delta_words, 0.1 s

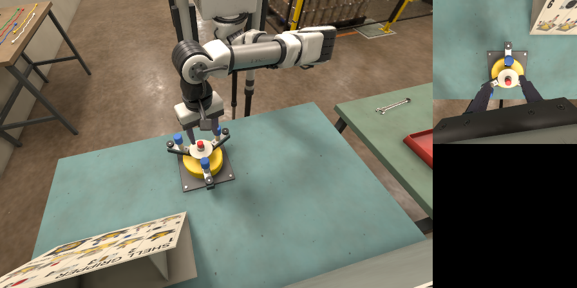R -58 432 350, 0 100 0, -89 0 -46, 60. Base. Camera 679, -4 81 59, 100 5 0

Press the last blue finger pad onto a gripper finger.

R right 6 up 33 away 25 tipaway 0 open 33 B500500500
